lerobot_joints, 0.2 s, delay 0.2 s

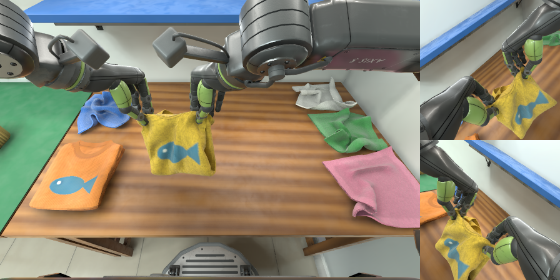R joints 109 29 -82 124 -101 76 -97, 374 23 225, -7 19 -98, 94 34 0, 5, tips 18 38 124, 21 58 127, 5 58 126, -13 48 122, -28 50 110. L joints 85 57 -54 133 85 -86 58, 375 137 223, -7 -20 -98, -94 34 0, 1, tips 18 -34 124, 22 -52 126, 7 -49 125, -12 -47 122, -28 -49 110. Torso joints 307. Base. Head 0 52. Camera 97 1 489, 62 0 -78, 0 -100 0
{"right_j1.pos": 109.0, "right_j2.pos": 29.1, "right_j3.pos": -82.0, "right_j4.pos": 123.8, "right_j5.pos": -100.8, "right_j6.pos": 76.4, "right_j7.pos": -96.5, "right_grip.pos": 5, "right_thumb_x.pos": 17.6, "right_thumb_y.pos": 37.8, "right_thumb_z.pos": 123.9, "right_index_x.pos": 21.2, "right_index_y.pos": 57.6, "right_index_z.pos": 127.2, "right_middle_x.pos": 4.9, "right_middle_y.pos": 57.7, "right_middle_z.pos": 125.5, "right_ring_x.pos": -12.9, "right_ring_y.pos": 48.3, "right_ring_z.pos": 122.2, "right_little_x.pos": -27.5, "right_little_y.pos": 49.7, "right_little_z.pos": 109.5, "left_j1.pos": 85.1, "left_j2.pos": 57.2, "left_j3.pos": -53.6, "left_j4.pos": 132.6, "left_j5.pos": 85.1, "left_j6.pos": -85.6, "left_j7.pos": 58.4, "left_grip.pos": 1, "left_thumb_x.pos": 18.3, "left_thumb_y.pos": -34.1, "left_thumb_z.pos": 124.4, "left_index_x.pos": 22.0, "left_index_y.pos": -51.5, "left_index_z.pos": 126.1, "left_middle_x.pos": 6.8, "left_middle_y.pos": -49.4, "left_middle_z.pos": 125.4, "left_ring_x.pos": -12.2, "left_ring_y.pos": -46.9, "left_ring_z.pos": 121.7, "left_little_x.pos": -27.9, "left_little_y.pos": -49.1, "left_little_z.pos": 109.6, "t1.pos": 307.1, "forward.pos": 0.0, "left.pos": 0.0, "turn_left.pos": 0.0, "pan.pos": -0.1, "tilt.pos": 51.5}

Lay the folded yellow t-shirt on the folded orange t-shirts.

{"right_j1.pos": 109.2, "right_j2.pos": 28.7, "right_j3.pos": -82.0, "right_j4.pos": 123.6, "right_j5.pos": -100.8, "right_j6.pos": 76.6, "right_j7.pos": -96.3, "right_grip.pos": 0, "right_thumb_x.pos": 20.8, "right_thumb_y.pos": 76.6, "right_thumb_z.pos": 102.1, "right_index_x.pos": 19.1, "right_index_y.pos": 29.3, "right_index_z.pos": 113.6, "right_middle_x.pos": 5.0, "right_middle_y.pos": 44.9, "right_middle_z.pos": 119.4, "right_ring_x.pos": -12.7, "right_ring_y.pos": 47.6, "right_ring_z.pos": 121.9, "right_little_x.pos": -27.0, "right_little_y.pos": 50.4, "right_little_z.pos": 109.5, "left_j1.pos": 84.9, "left_j2.pos": 57.8, "left_j3.pos": -53.4, "left_j4.pos": 132.6, "left_j5.pos": 85.4, "left_j6.pos": -85.3, "left_j7.pos": 58.0, "left_grip.pos": 0, "left_thumb_x.pos": 20.9, "left_thumb_y.pos": -75.1, "left_thumb_z.pos": 101.9, "left_index_x.pos": 17.7, "left_index_y.pos": -25.0, "left_index_z.pos": 112.5, "left_middle_x.pos": 4.8, "left_middle_y.pos": -38.0, "left_middle_z.pos": 119.2, "left_ring_x.pos": -12.1, "left_ring_y.pos": -47.5, "left_ring_z.pos": 121.6, "left_little_x.pos": -27.8, "left_little_y.pos": -49.1, "left_little_z.pos": 109.6, "t1.pos": 307.1, "forward.pos": -2.3, "left.pos": 21.7, "turn_left.pos": 0.0, "pan.pos": 0.1, "tilt.pos": 51.5}
